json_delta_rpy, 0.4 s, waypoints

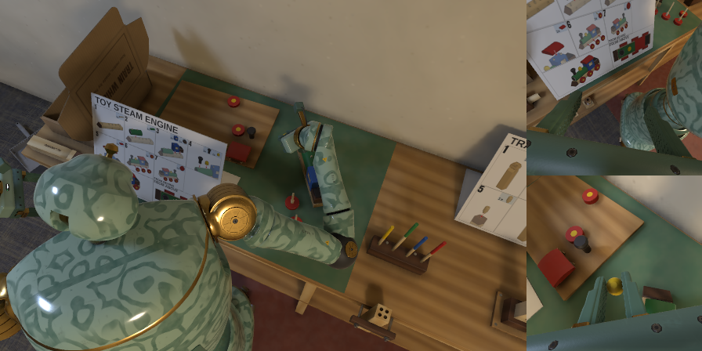R 356 -509 101, 63 12 -76, 18 -98 0, 21. L 369 143 218, -5 -71 -70, -100 7 0, 84. Base. Camera -233 -185 1131, 42 -18 -89, -40 -91 -1

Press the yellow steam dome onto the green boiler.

{"right": {"position": {"x": -77.1, "y": -29.8, "z": -0.4}, "rotation": {"roll": 0.2, "pitch": 0.7, "yaw": -5.0}, "grip": 0.00}, "left": {"position": {"x": -0.2, "y": 0.1, "z": 0.0}, "rotation": {"roll": 0.1, "pitch": 0.0, "yaw": 0.0}}}
